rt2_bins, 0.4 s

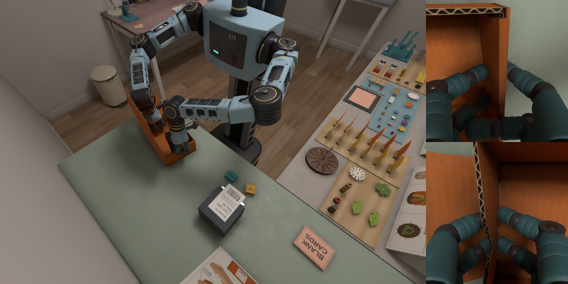R 465 -113 17, -19 -13 -97, 16 97 -16, 0, tips 19 -6 130, 19 7 128, -19 6 126, -19 -8 127. L 513 102 46, 19 11 -98, 21 97 15, 9, tips 22 8 133, 19 -17 130, -19 -14 129, -19 -20 89. Base. Camera 752 514 752, -43 -40 -81, -68 73 0

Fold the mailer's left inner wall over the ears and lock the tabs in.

0 128 128 128 128 128 128 255 128 128 128 128 128 128 128 128 128 128 128 128 128 129 125 139 127 128 254 124 128 128 128 128 128 128 128 128 128 129 129 128 128 128
